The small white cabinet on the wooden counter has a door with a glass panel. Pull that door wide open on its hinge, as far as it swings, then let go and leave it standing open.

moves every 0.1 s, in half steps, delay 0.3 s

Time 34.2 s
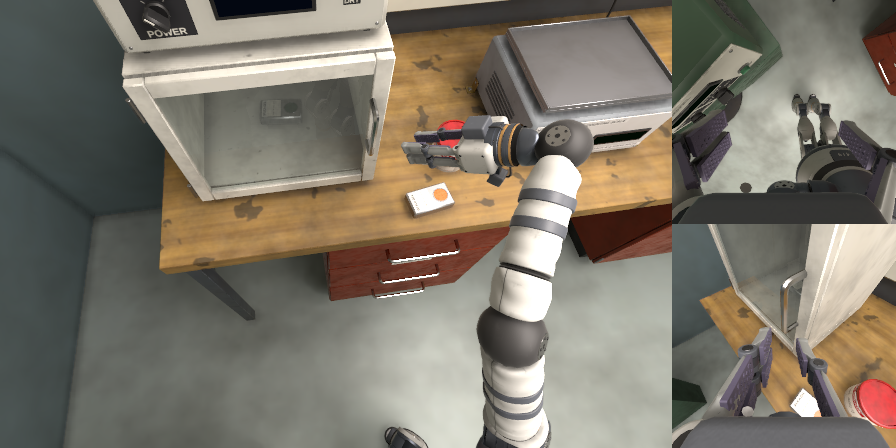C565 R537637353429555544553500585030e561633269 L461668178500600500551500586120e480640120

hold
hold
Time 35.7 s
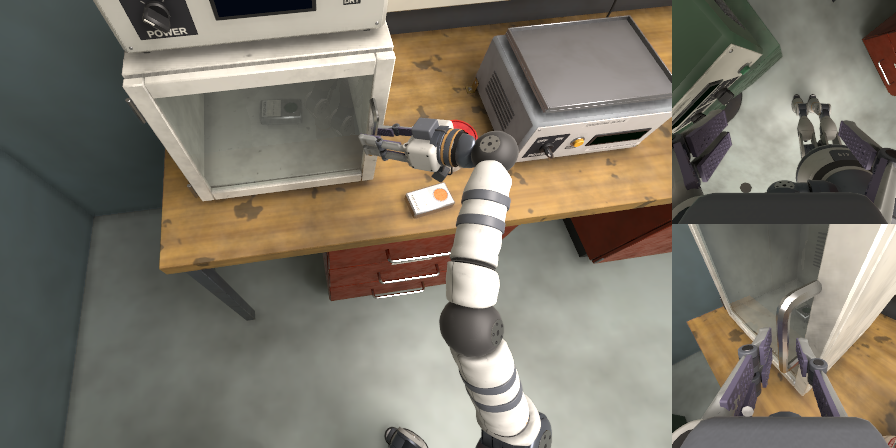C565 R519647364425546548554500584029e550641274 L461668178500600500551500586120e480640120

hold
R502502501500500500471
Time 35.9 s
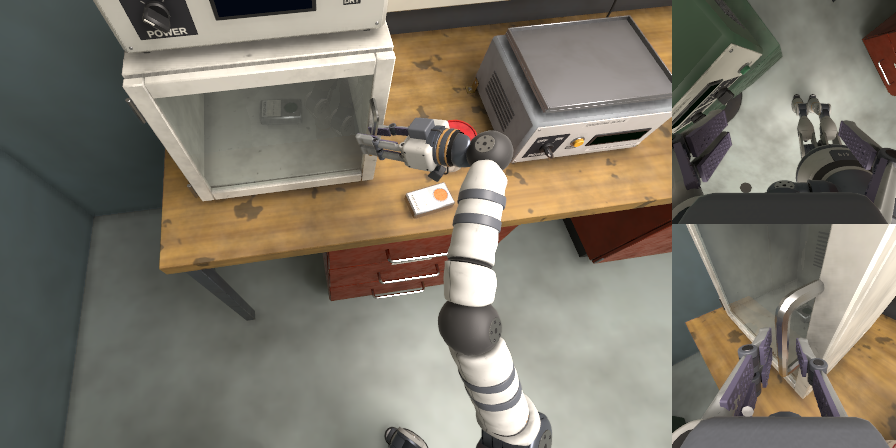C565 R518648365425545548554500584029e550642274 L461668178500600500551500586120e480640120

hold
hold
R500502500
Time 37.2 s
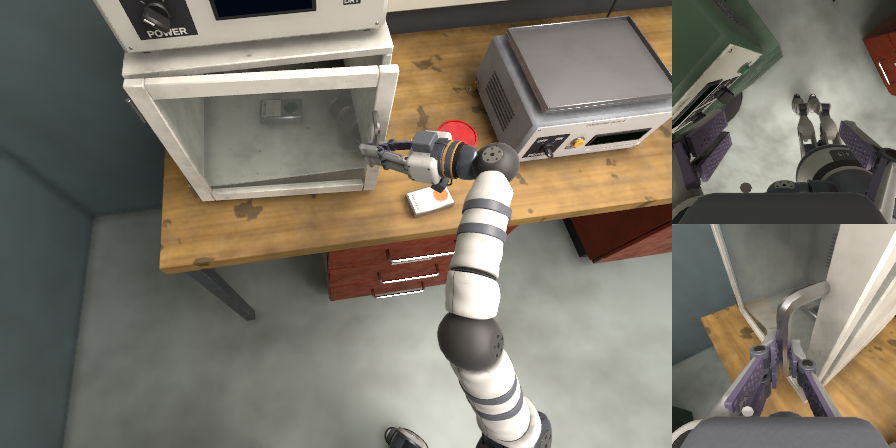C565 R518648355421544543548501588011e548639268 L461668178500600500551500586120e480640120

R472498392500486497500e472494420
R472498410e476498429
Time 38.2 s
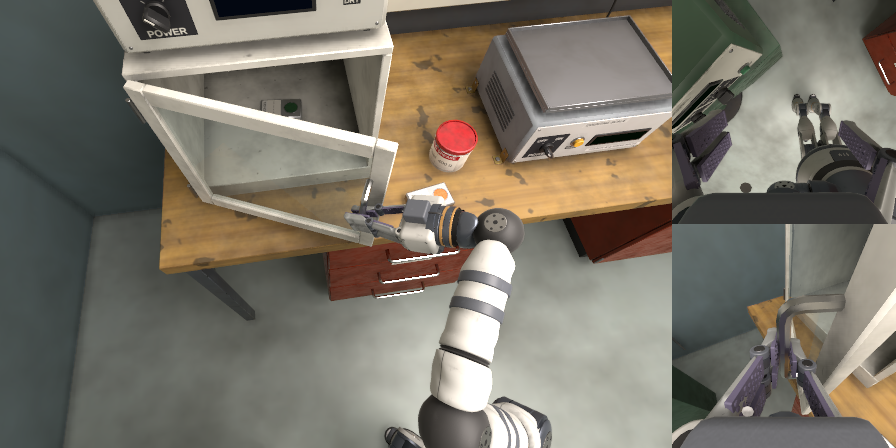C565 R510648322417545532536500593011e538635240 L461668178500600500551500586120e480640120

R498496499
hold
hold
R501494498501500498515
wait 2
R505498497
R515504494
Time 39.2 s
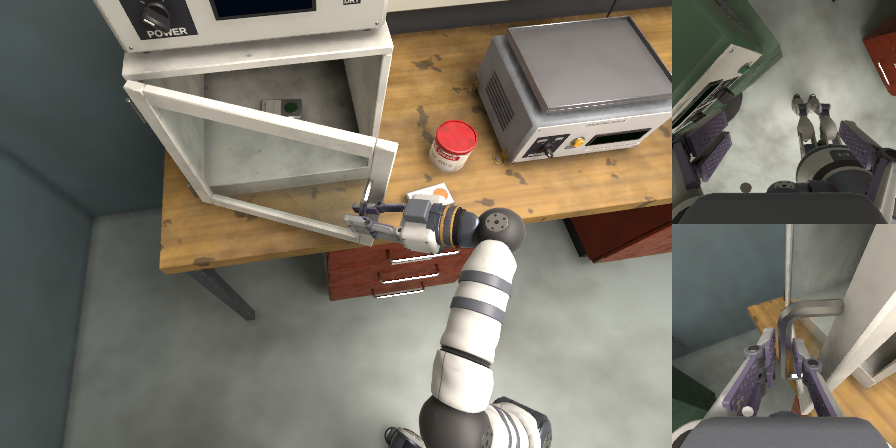C565 R510647322417545532536500593026e539635240 L461668178500600500551500586120e480640120

R571500485498486499500
R581500504498480499500e554474551
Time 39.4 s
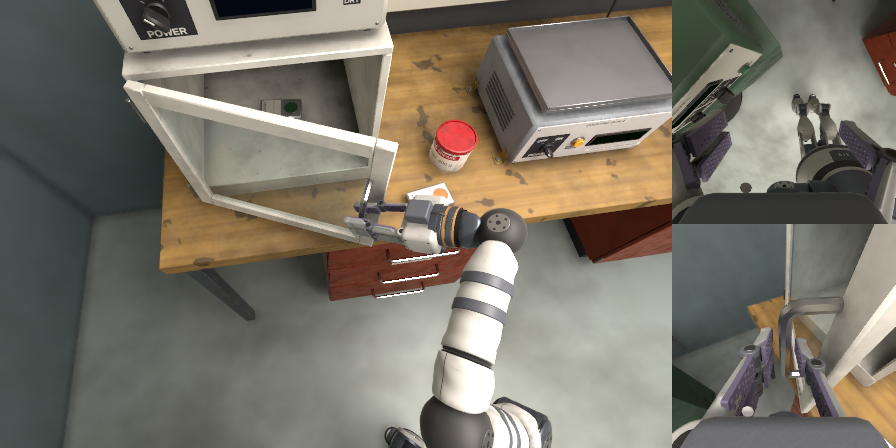C565 R511647321417545532536500593026e539635240 L461668178500600500551500586120e480640120

R580500529498474499500e565480581
R563502559500472500500e572492608
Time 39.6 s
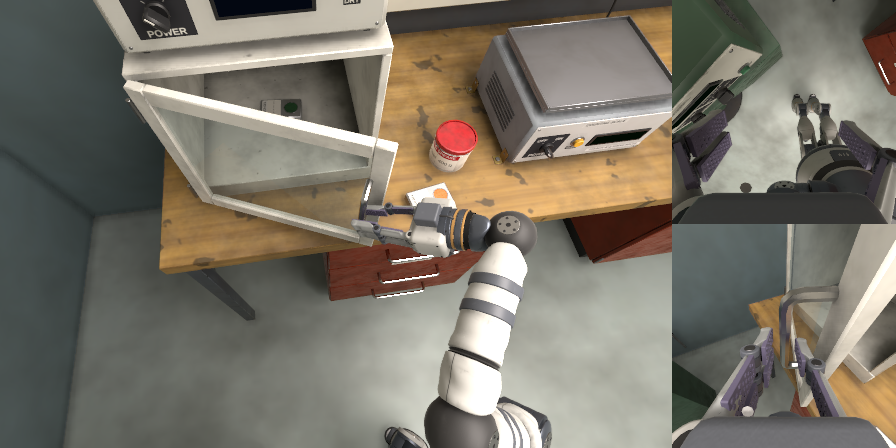C565 R516647320416545530534499594026e541633240 L461668178500600500551500586120e480640120

R540500581500472500500e575508620
R516502595500474500500e570526626
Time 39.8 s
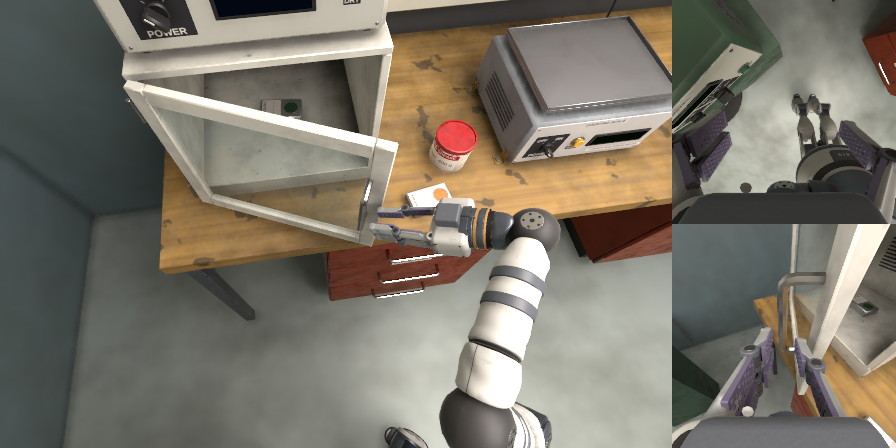C565 R523647319415545525528500596026e546631243 L461668178500600500551500586120e480640120

R496502594499474502500e567544624
R469496576500476503500
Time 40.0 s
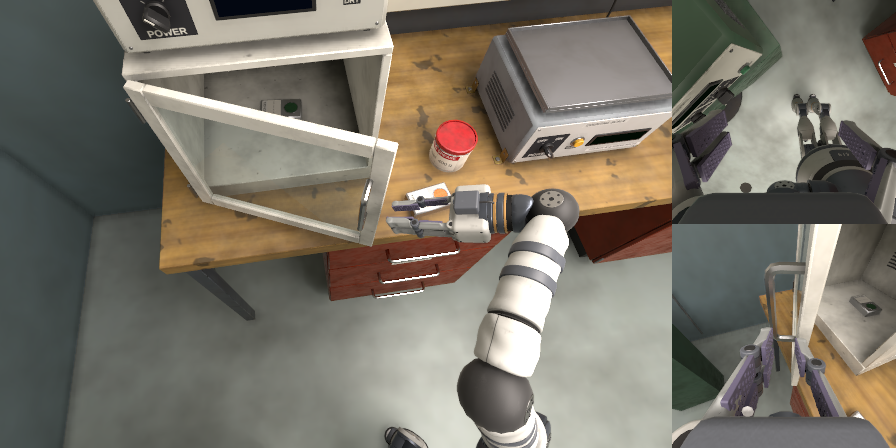C565 R530647324413546517519500598026e553629253 L461668178500600500551500586120e480640120

R448488548500478503500
R442488505503484503500
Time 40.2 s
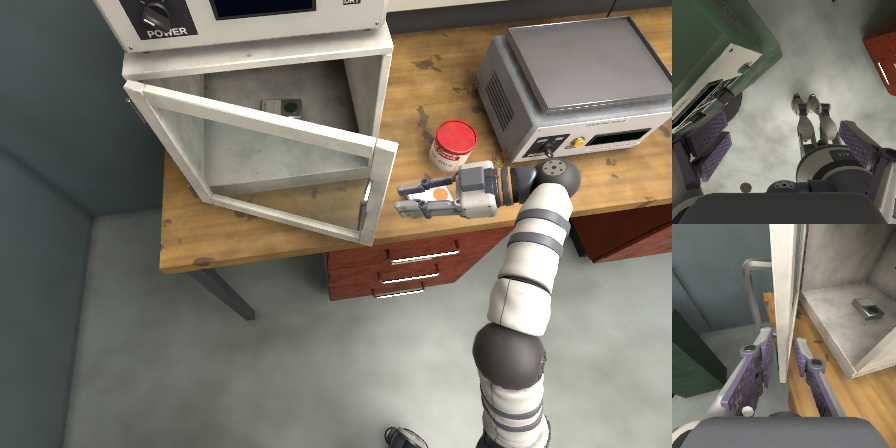C565 R532647333412546508509500600026e560631266 L461668178500600500551500586120e480640120

R451494471502488504500
R462502446502488504500
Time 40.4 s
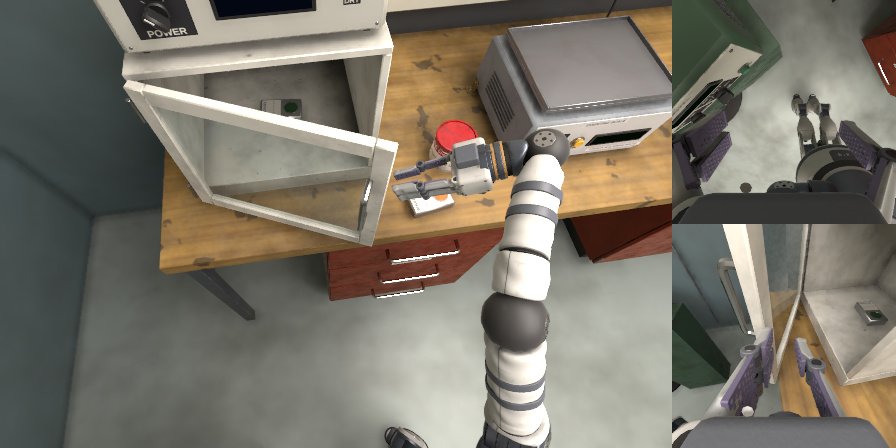C565 R532647339411546502503501600026e566637277 L461668178500600500551500586120e480640120

R468506435502484501500e459480459
R464512424500476500500e456486459
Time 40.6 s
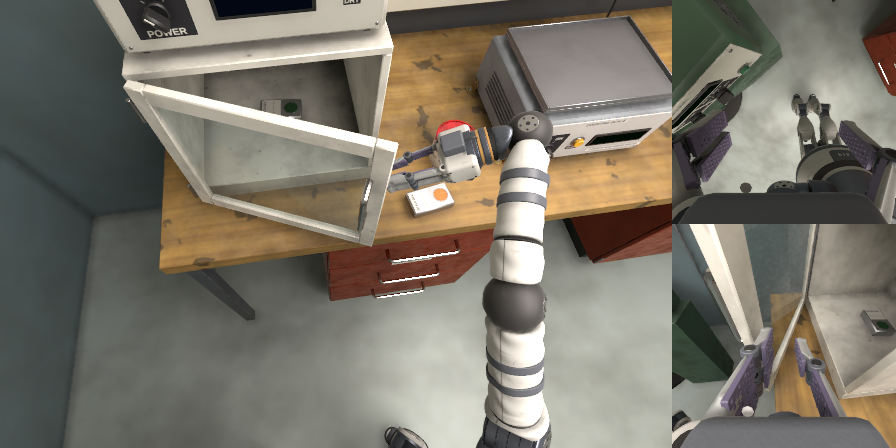C565 R526646343412547495495501600026e568640282 L461668178500600500551500586120e480640120

R456514415498472499500e456490459
R446516405498468499500e458488450
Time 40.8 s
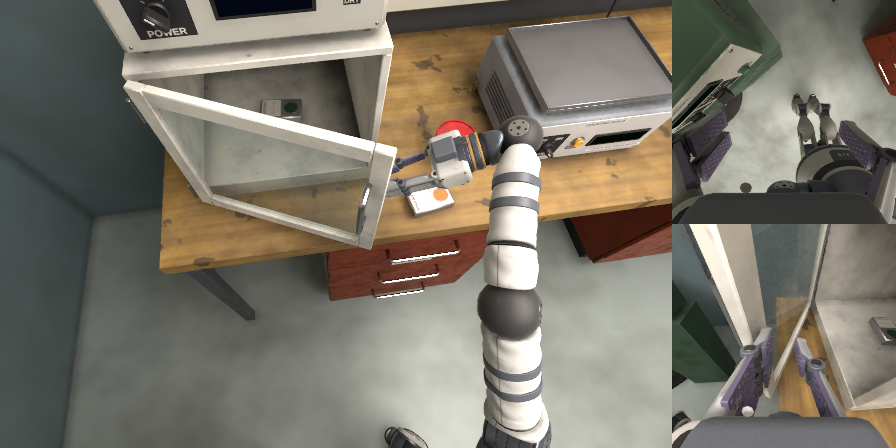C565 R521646338411545491490500599026e564638278 L461668178500600500551500586120e480640120

R441518398500468497500e460486444
R434518397500472500500
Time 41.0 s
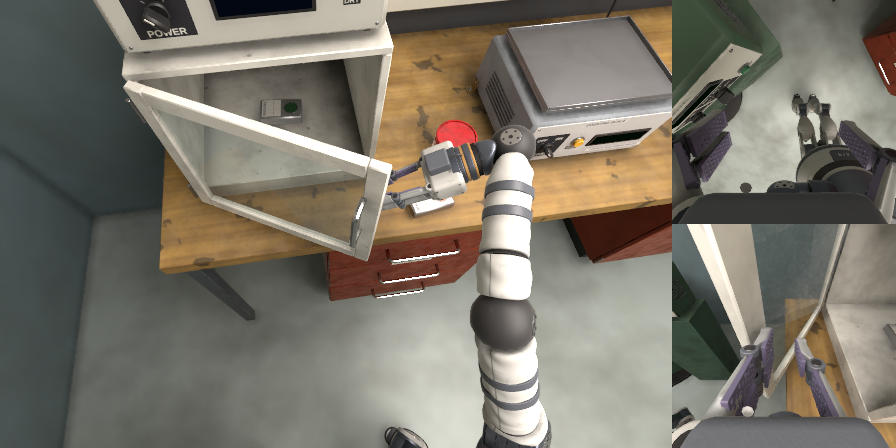C565 R519647333412545487486499599026e560637274 L461668178500600500551500586120e480640120

R428518398500474500500
R423520404499478502500
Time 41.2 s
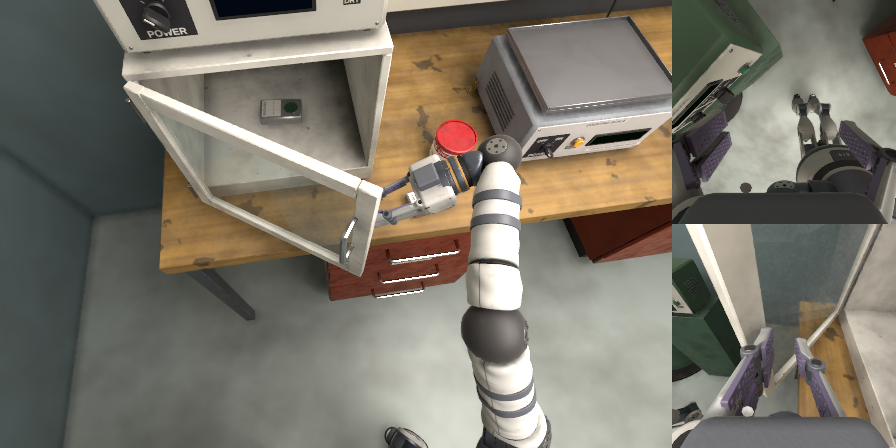C565 R515648325413545479476500597026e556635270 L461668178500600500551500586120e480640120

R419520406497482503500
R415520411495486506500
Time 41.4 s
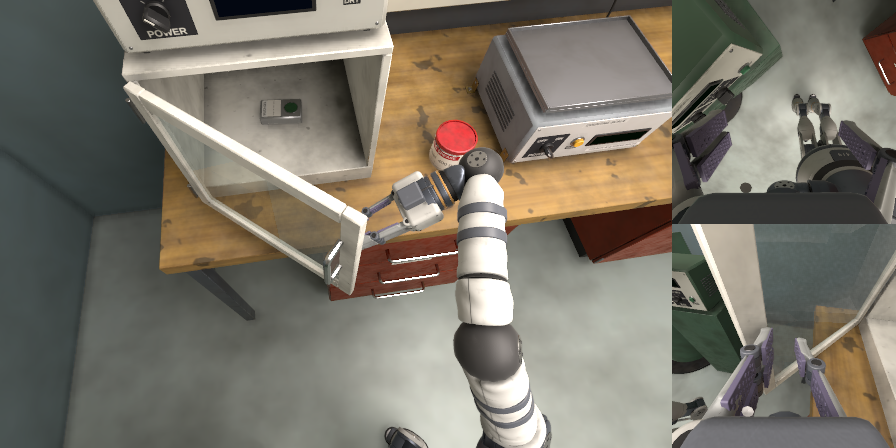C565 R509650315416545470466500594026e552634263 L461668178500600500551500586120e480640120

R412518415494490508500e474502440
R405518420494494511500e484498446
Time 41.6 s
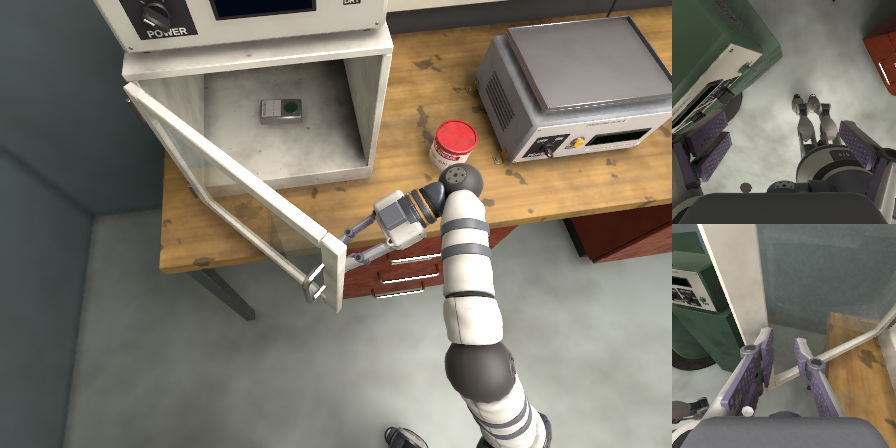C565 R500652303418544463458499591026e548633257 L461668178500600500551500586120e480640120

R402518423494498511500e484502446
R400518429493504512500e479508450
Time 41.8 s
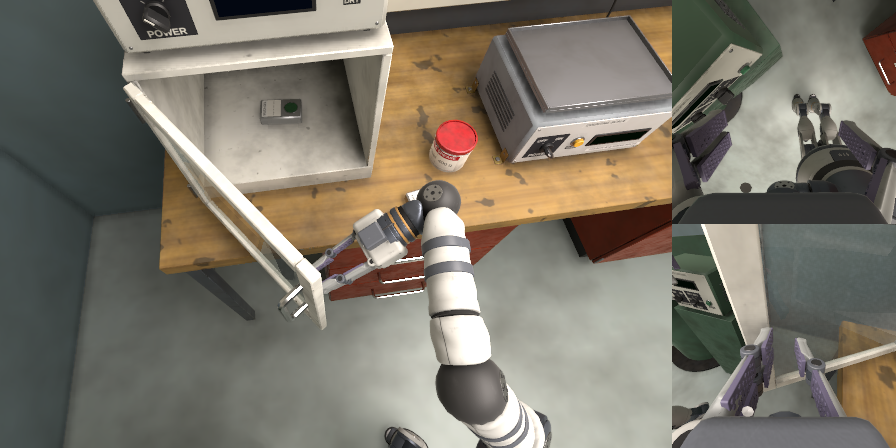C565 R492654294419542458454500589026e544633251 L461668178500600500551500586120e480640120

R398520435491508514500e483508455
R393520441492512516500e484508459
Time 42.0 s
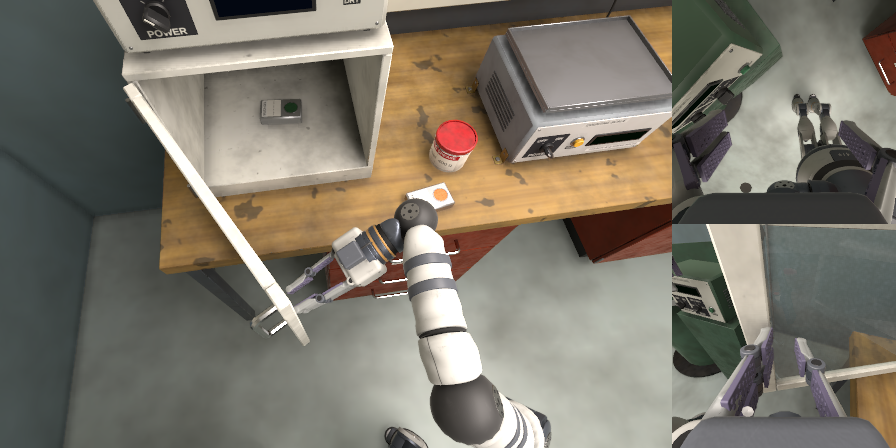C565 R483656286419538455452500588026e542633246 L461668178500600500551500586120e480640120

R391518447492514516500e490506468
R387522452493520515500e493504477
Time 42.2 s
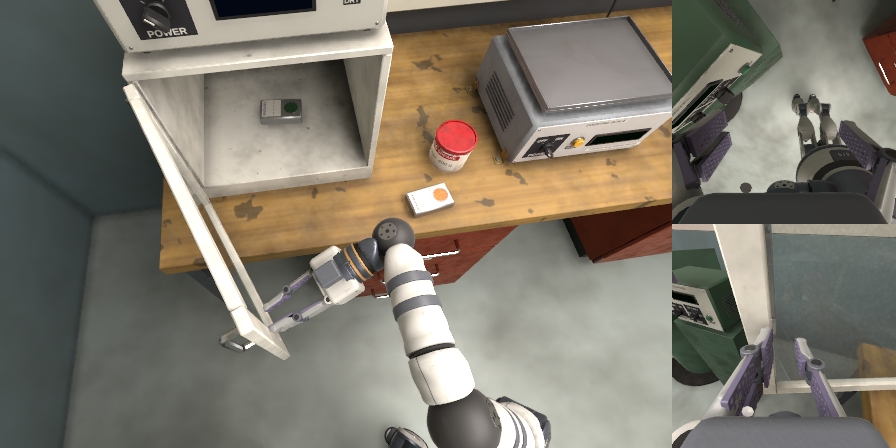C565 R473658279418534455452500588026e540634241 L461668178500600500551500586120e480640120

R385520458495524516500e499500486
R388518466496528515500e498502496
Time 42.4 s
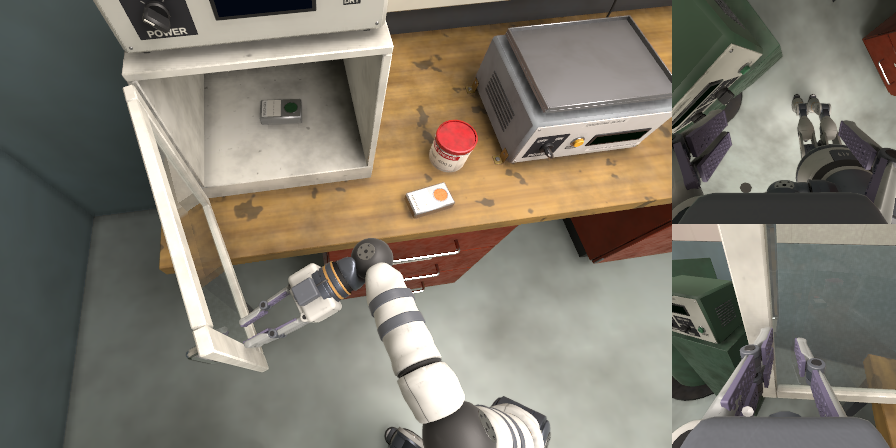C565 R466660275415530456454500589026e539635237 L461668178500600500551500586120e480640120

R393516473496530515500e495506503
R403516480497530510500e489510507
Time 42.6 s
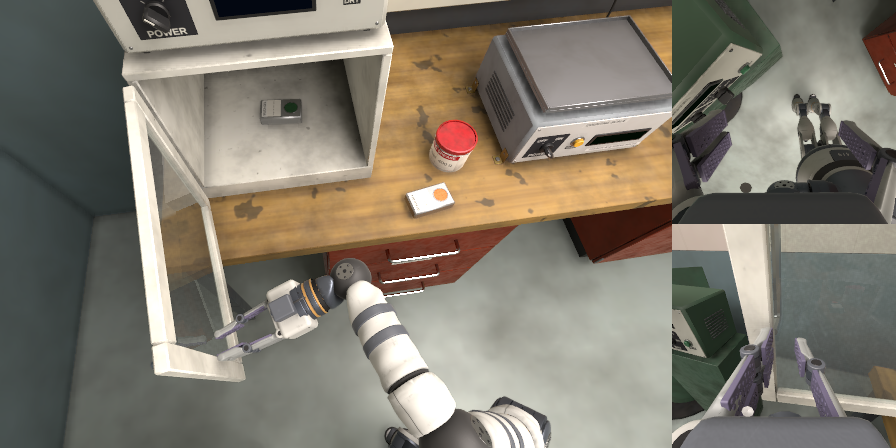C565 R452662269411523460459500591026e538635235 L461668178500600500551500586120e480640120

R412512485498530509500e483512505
R424508492498528506500e480516502
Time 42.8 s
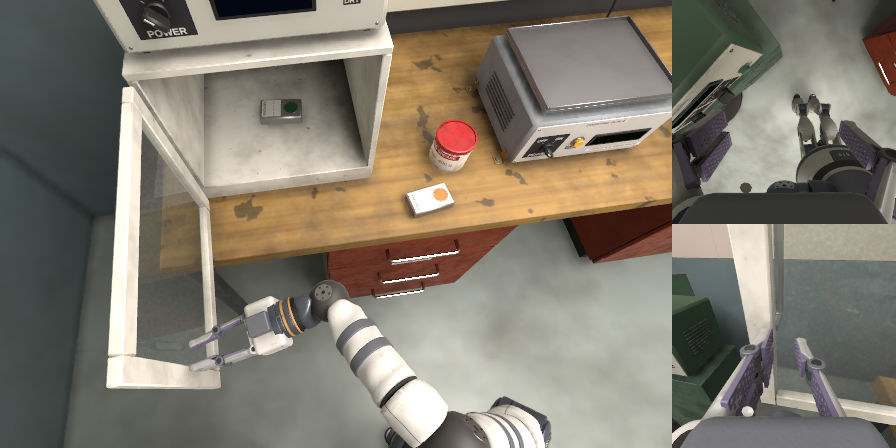C565 R441664265407518468467499594026e537636234 L461668178500600500551500586120e480640120

R436508497498526506500e477520500
R452508499499520504500e481518498
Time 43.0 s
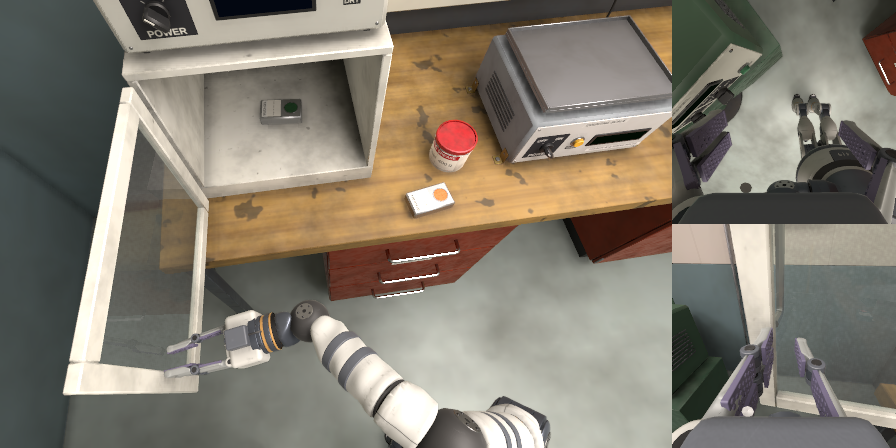C565 R432666263404514476476500597026e536637235 L461668178500600500551500586120e480640120

R467502499500516503500e487512497
R482498500
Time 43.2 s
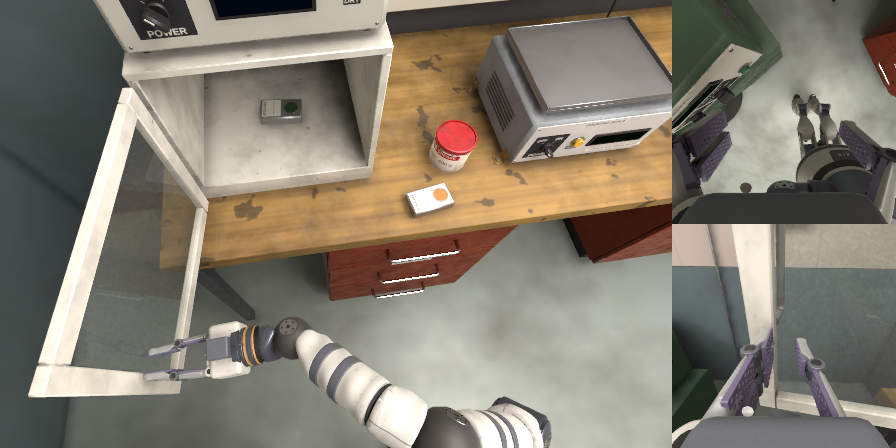C565 R424667261402512485485499599026e534638235 L461668178500600500551500586120e480640120

hold
hold
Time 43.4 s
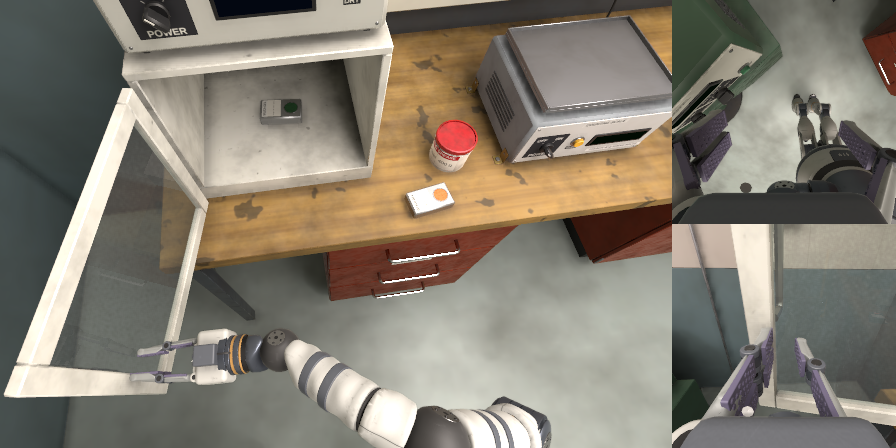C565 R419669261401511492492500600026e532640235 L461668178500600500551500586120e480640120

hold
hold
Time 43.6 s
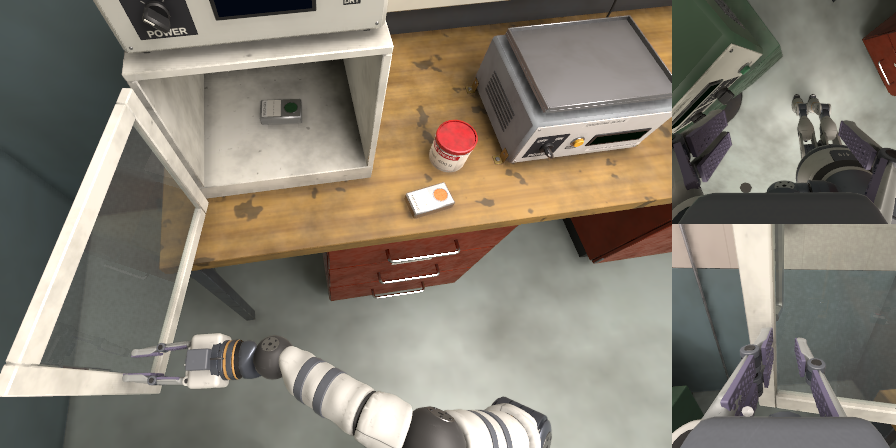C565 R417669261401511495495499600026e531641235 L461668178500600500551500586120e480640120

hold
hold
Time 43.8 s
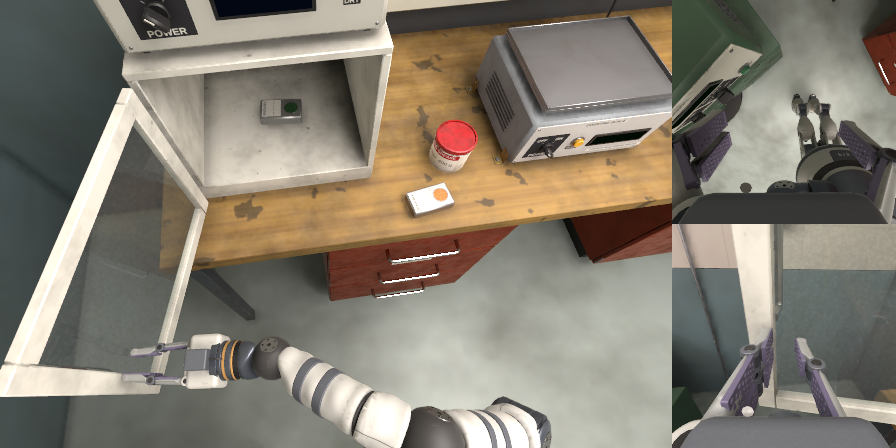C565 R417669261401511496496499600026e531641235 L461668178500600500551500586120e480640120

R502502501
hold
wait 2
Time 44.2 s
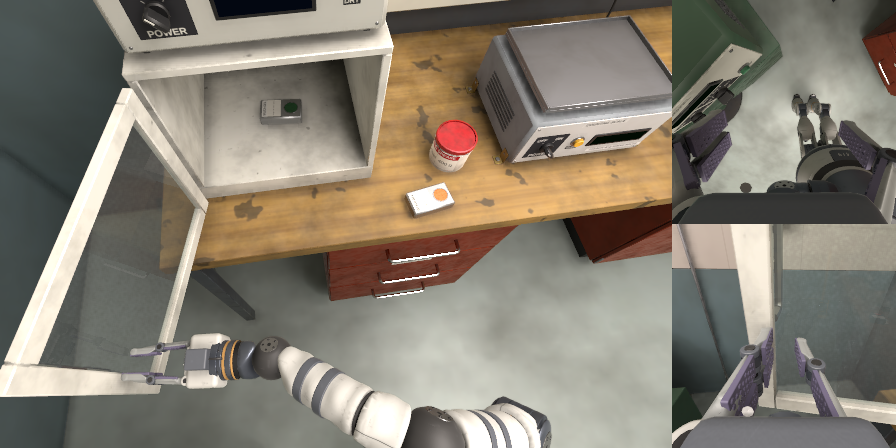C565 R417668261401511496496499600026e531641235 L461668178500600500551500586120e480640120

R497500500
R493500499500502500500e499502504
R490502500500504500500e498502506
R487502500500506500500e498504506
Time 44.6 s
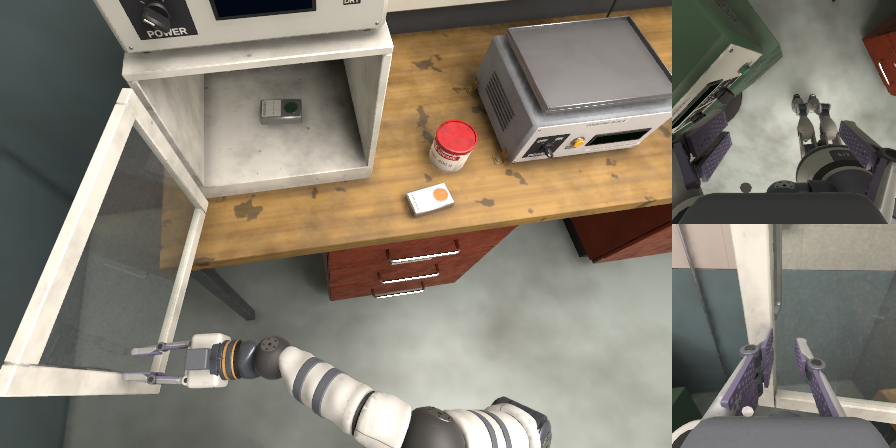C565 R417669261401511496496499600026e531641235 L461668178500600500551500586120e480640120

R488502498499506502500e496504505
R488504498500506500500e497504503
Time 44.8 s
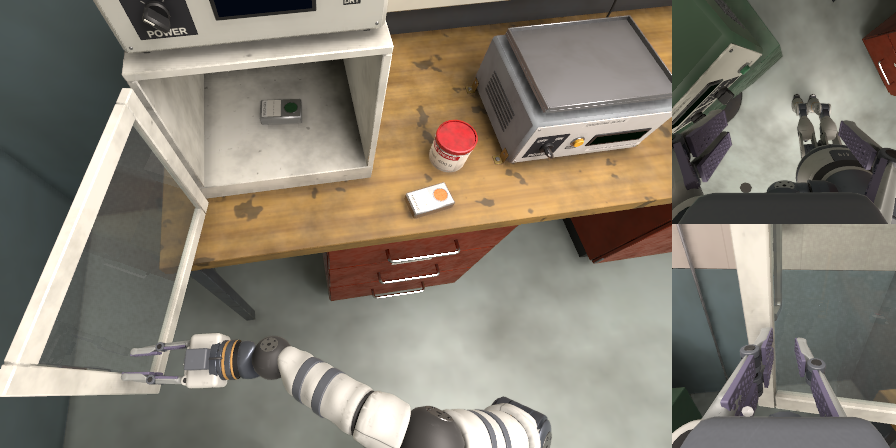C565 R416669261401511496496499600026e531641235 L461668178500600500551500586120e480640120

R490500500500506500500e497502503
R487500500e495506503
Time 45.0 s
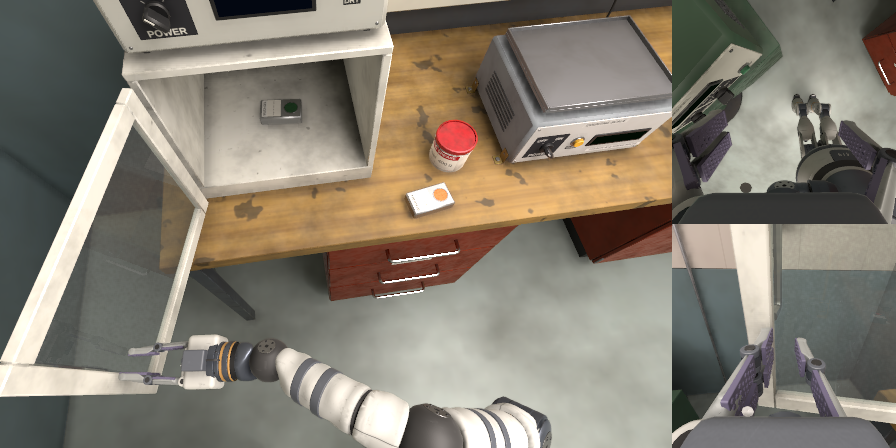C565 R415669261401510498498499600026e531642236 L461668178500600500551500586120e480640120

R497502500500500500500
R497500500500500500500
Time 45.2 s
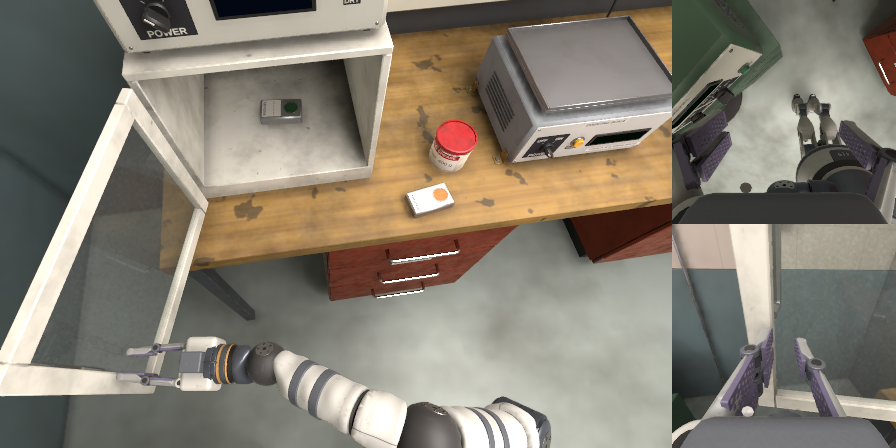C565 R414669261401510500500500600026e531642236 L461668178500600500551500586120e480640120

hold
hold
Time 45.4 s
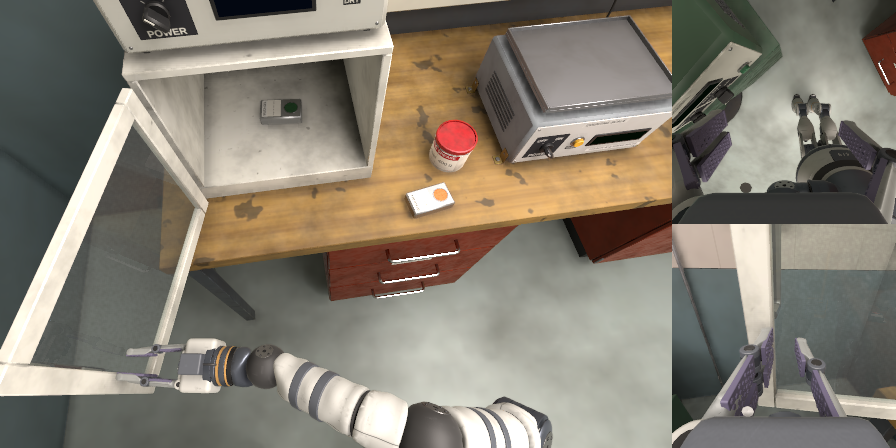C565 R414669261401510501501499600026e530642236 L461668178500600500551500586120e480640120

hold
hold
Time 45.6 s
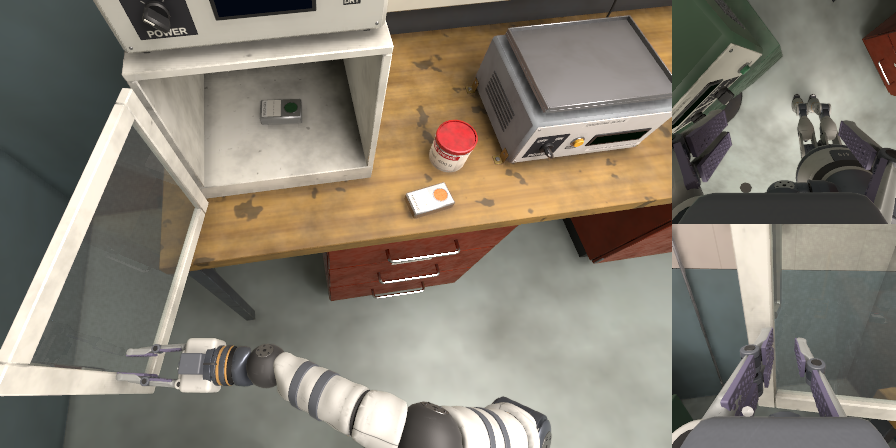C565 R414669261401510501501499600026e531642236 L461668178500600500551500586120e480640120

R510500500498504499540
R524500502498504499540e518482491
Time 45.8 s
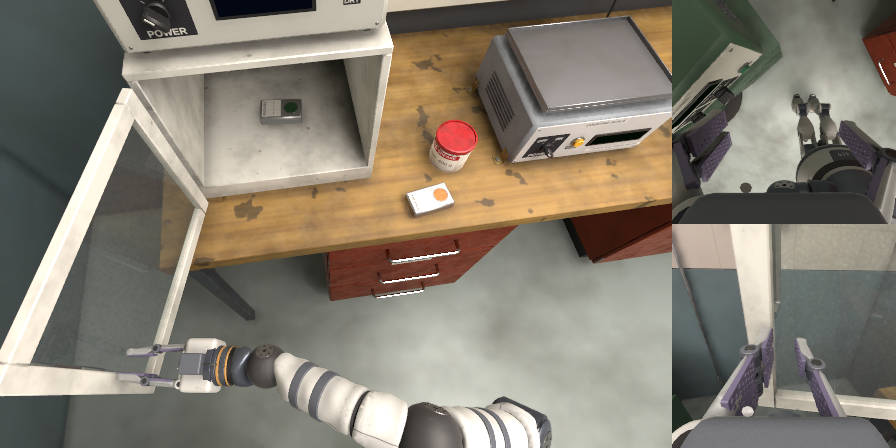C565 R414669261401510501501499600026e531642236 L461668178500600500551500586120e480640120

R554502510500502500540e536466503
R576506521500500500540e551456523
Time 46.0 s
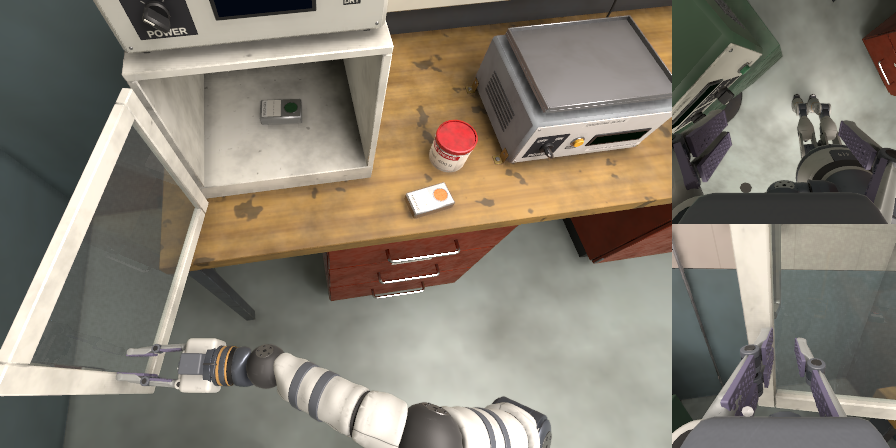C565 R414669261401510501501499600026e531642236 L461668178500600500551500586120e480640120

R587514542500500500540e563454556
R584518558500500500540e576464613
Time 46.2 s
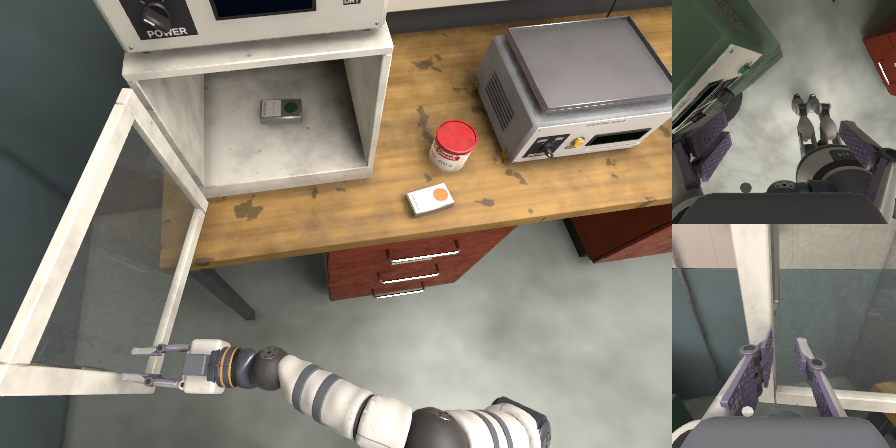C565 R417669261401511503503500600034e532640235 L461668178500600500551500586120e480640120

R574520568500498500539e575482630
R563518569e566496613
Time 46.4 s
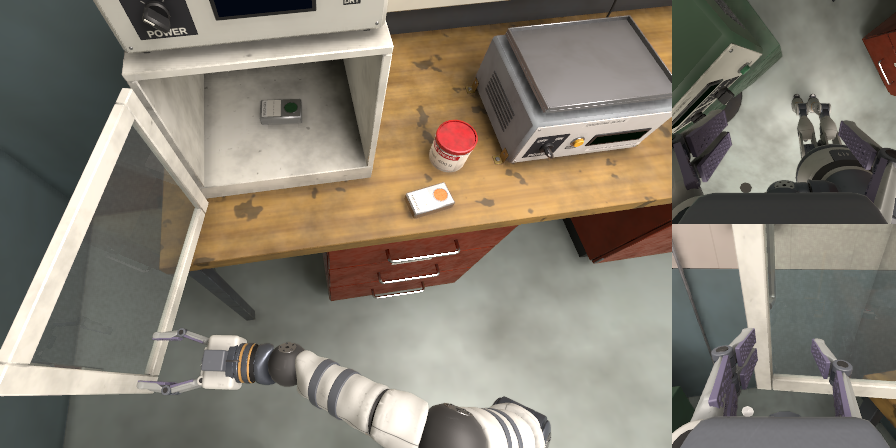C565 R425670264401510503503500600072e537636236 L461668178500600500551500586120e480640120

R544514557e543504574 L500498500
R530508540e527504545
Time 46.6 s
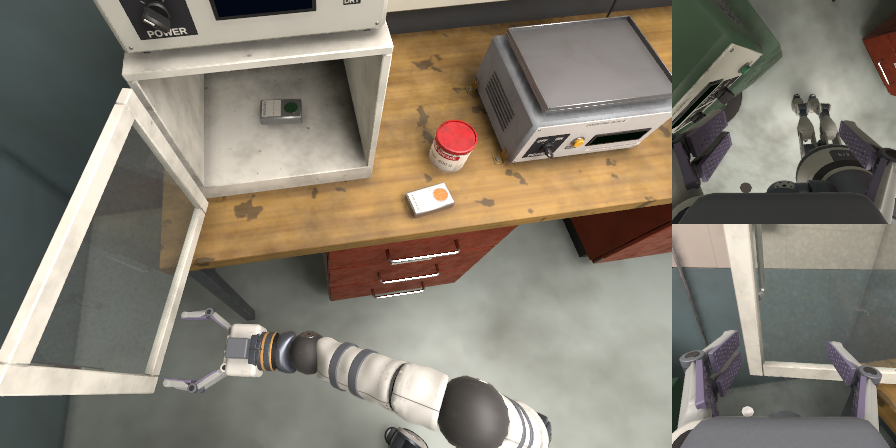C565 R433672270401510504504500600112e543632245 L461668178500600500551500586120e480640120

R514508521
R505504509
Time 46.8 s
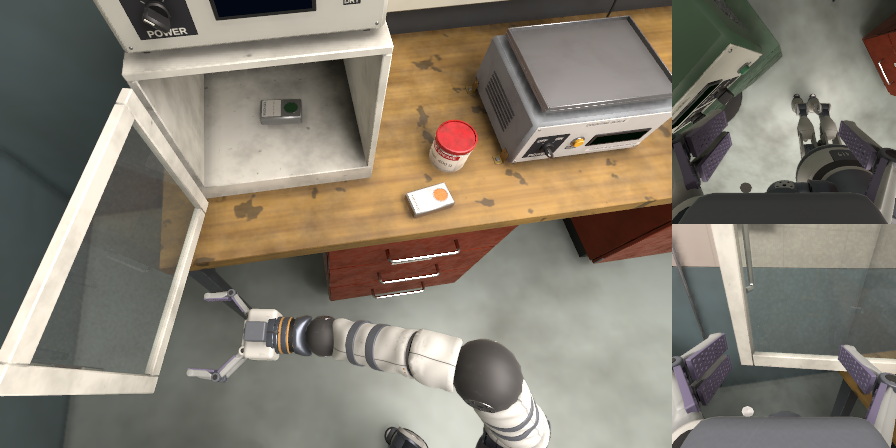C565 R439673276401510503503500600120e550632256 L461668178500600500551500586120e480640120

hold
hold
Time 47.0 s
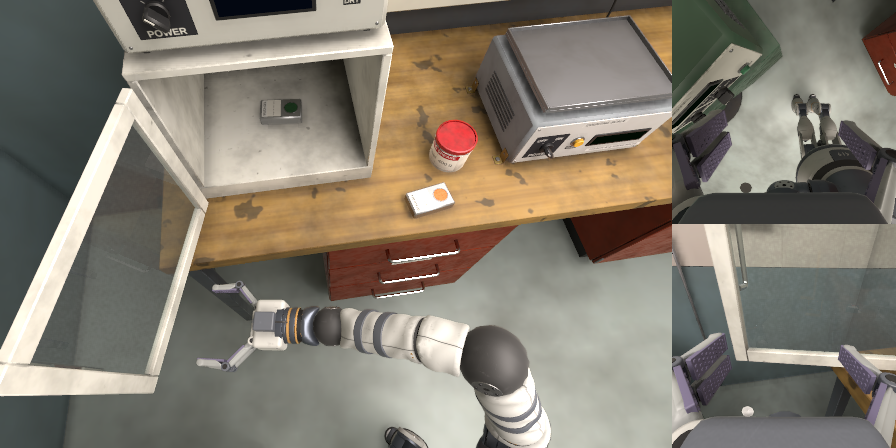C565 R441674279401510502502500600120e553632261 L461668178500600500551500586120e480640120

hold
hold
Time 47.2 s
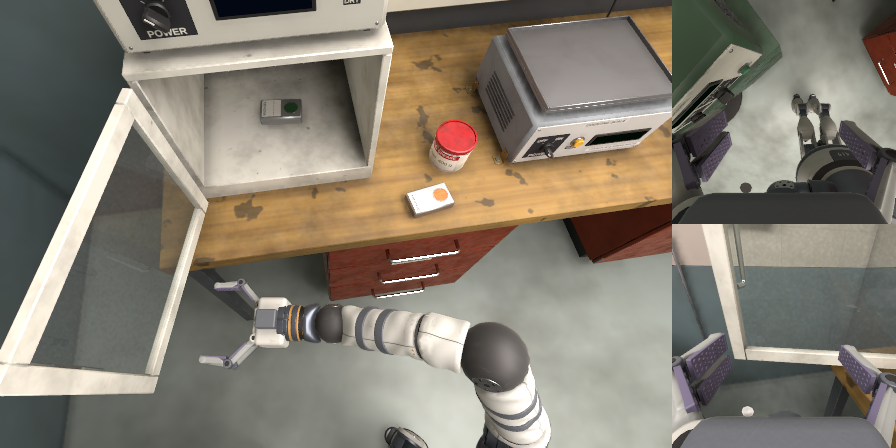C565 R442674280401510502502500600120e553632262 L461668178500600500551500586120e480640120

hold
hold
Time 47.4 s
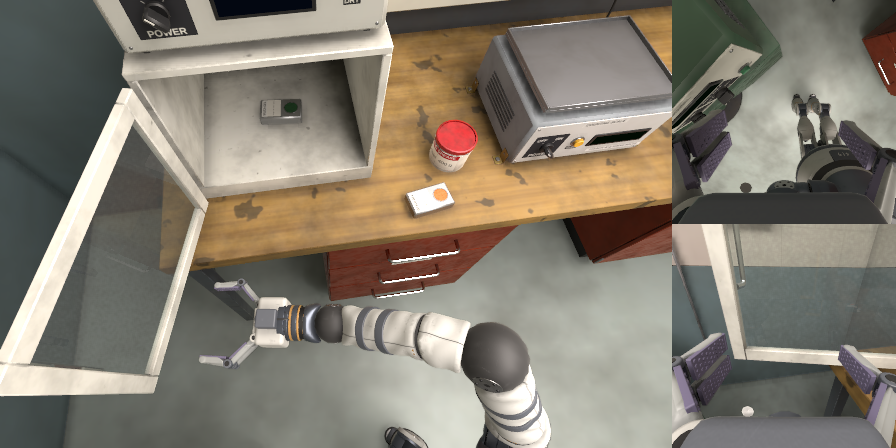C565 R442674280401510502502500600120e553632262 L461668178500600500551500586120e480640120

hold
hold
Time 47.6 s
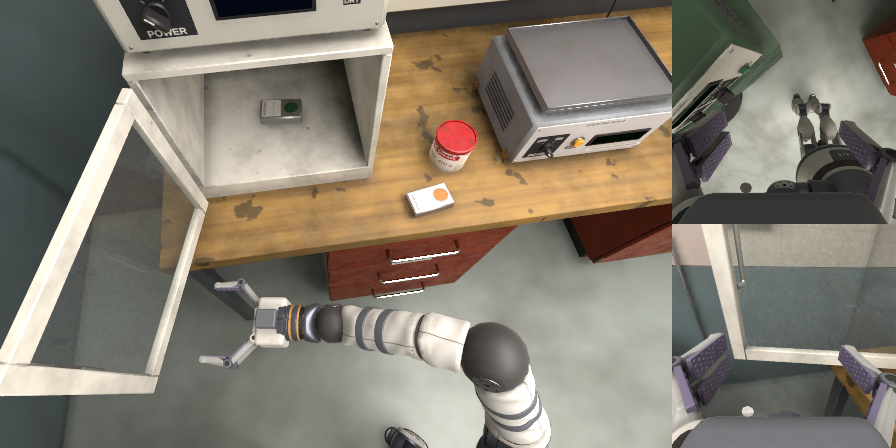C565 R442674280401510502502500600120e553632262 L461668178500600500551500586120e480640120

hold
hold
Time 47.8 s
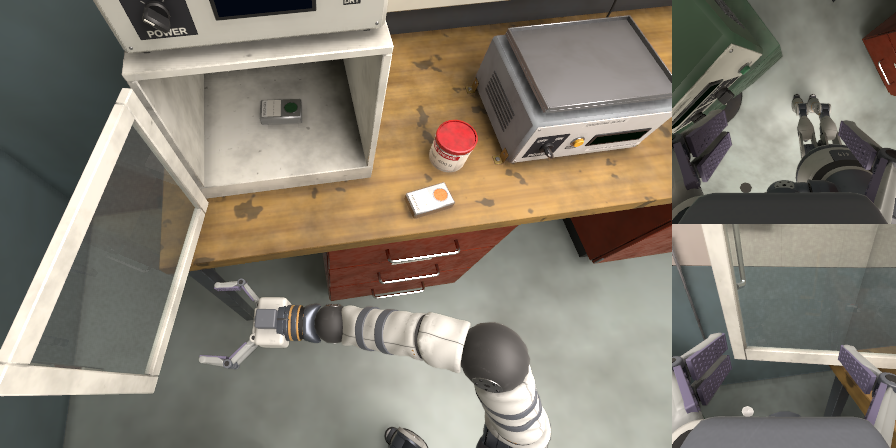C565 R442674280401510502502500600120e553632262 L461668178500600500551500586120e480640120

done
